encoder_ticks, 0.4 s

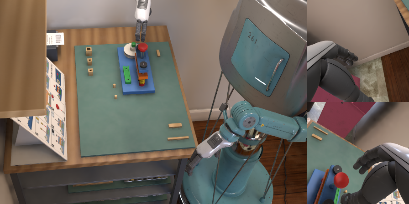R joints -44 58 42 120 94 -64 -45, 293 -408 1025, 1 3 -100, 69 72 3, 56, tips 15 11 124, 24 82 125, 6 82 125. L joints 0 6 -25 120 -12 -81 25, 391 124 921, 0 0 -100, -100 0 0, 96, tips 15 12 123, 21 -106 124, 4 -106 125. Torso joints 429. Base. Camera 1028 626 2105, -41 -51 -76, -83 55 8
1551,2712,2520,3413,3112,1321,1539,56,15,11,124,24,82,125,6,82,125,2049,2113,1763,3409,1914,1126,2331,96,15,12,123,21,-106,124,4,-106,125,429,0,0,2048

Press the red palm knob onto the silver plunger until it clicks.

1514,2671,2643,3294,3198,1209,1379,56,15,11,124,24,82,125,6,82,125,2049,2113,1763,3409,1914,1124,2331,96,15,12,123,21,-106,124,4,-106,125,428,0,0,2048
